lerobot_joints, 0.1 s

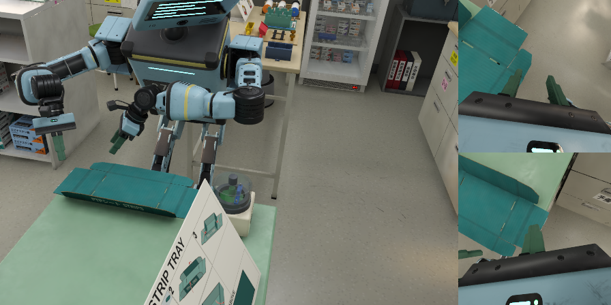R joints 103 46 -57 103 -107 81 13, 606 -204 90, 41 31 -86, 61 -79 1, 0. L joints 125 16 -93 108 -104 56 28, 464 -105 60, 19 -53 -82, -94 -35 1, 50. Torso joints 321. Base. Camera 1519 444 824, -82 -13 -56, -20 98 6
{"right_j1.pos": 102.8, "right_j2.pos": 46.3, "right_j3.pos": -56.8, "right_j4.pos": 103.5, "right_j5.pos": -107.1, "right_j6.pos": 81.0, "right_j7.pos": 13.1, "right_grip.pos": 0, "left_j1.pos": 125.2, "left_j2.pos": 15.8, "left_j3.pos": -92.9, "left_j4.pos": 108.4, "left_j5.pos": -103.8, "left_j6.pos": 55.5, "left_j7.pos": 28.3, "left_grip.pos": 46, "t1.pos": 321.1, "forward.pos": 0.0, "left.pos": 0.0, "turn_left.pos": 0.0}

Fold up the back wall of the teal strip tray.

{"right_j1.pos": 102.9, "right_j2.pos": 45.5, "right_j3.pos": -57.0, "right_j4.pos": 103.3, "right_j5.pos": -107.5, "right_j6.pos": 81.0, "right_j7.pos": 13.4, "right_grip.pos": 0, "left_j1.pos": 125.0, "left_j2.pos": 16.8, "left_j3.pos": -93.1, "left_j4.pos": 109.8, "left_j5.pos": -105.5, "left_j6.pos": 55.4, "left_j7.pos": 30.2, "left_grip.pos": 46, "t1.pos": 321.1, "forward.pos": 0.0, "left.pos": 0.0, "turn_left.pos": 0.0}
